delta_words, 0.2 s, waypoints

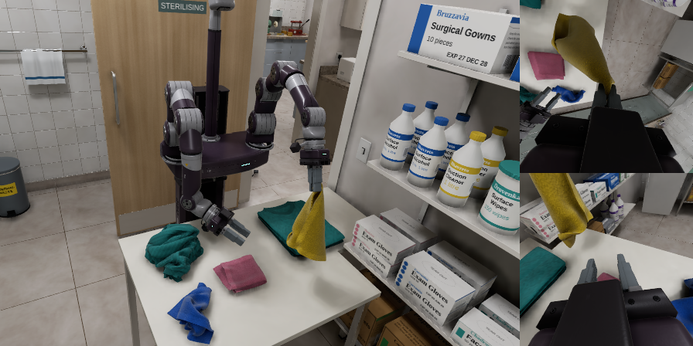R 26 802 978, 86 39 -33, -36 0 -93, 40. L 239 576 976, 13 90 -42, 46 -43 -78, 7. Base. Camera 1815, 5 48 87, 99 -10 0

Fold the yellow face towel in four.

R right 26 up 1 near 1 tipright 1 L right 0 tipaway 0 close 1 B500500500
